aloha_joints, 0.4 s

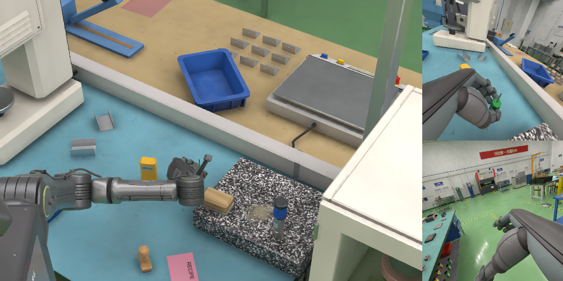R joints 17 62 137 17 -100 118, 597 -508 389, 76 11 -64, 25 -96 14, 114, tips 18 -13 147, 25 124 148, 5 125 149, -15 125 145, -33 123 122. L joints 0 46 99 -12 -105 155, 444 773 94, 45 60 -66, 80 -60 0, 20, tips 18 -34 148, 28 -72 149, 7 -72 148, -12 -50 68, -26 -49 62. Torso joints 843. Camera 476 -764 1629, 1 74 -68, 100 -1 -1
[-0.008, 0.809, 1.721, -0.208, -1.830, 2.703, 0.18, 0.018, -0.034, 0.148, 0.028, -0.072, 0.149, 0.007, -0.072, 0.148, -0.012, -0.050, 0.068, -0.026, -0.049, 0.062, 0.305, 1.084, 2.384, 0.297, -1.750, 2.052, 1.00, 0.018, -0.013, 0.147, 0.025, 0.124, 0.148, 0.005, 0.125, 0.149, -0.015, 0.125, 0.145, -0.033, 0.123, 0.122, 0.843]

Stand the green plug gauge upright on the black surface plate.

[-0.042, 0.929, 1.801, -0.086, -1.648, 2.586, 0.05, 0.018, -0.041, 0.146, 0.028, -0.069, 0.148, 0.007, -0.070, 0.148, -0.012, -0.051, 0.068, -0.026, -0.049, 0.062, 0.305, 1.084, 2.384, 0.297, -1.750, 2.052, 1.00, 0.018, -0.013, 0.147, 0.025, 0.124, 0.148, 0.005, 0.125, 0.149, -0.015, 0.125, 0.145, -0.033, 0.123, 0.122, 0.843]
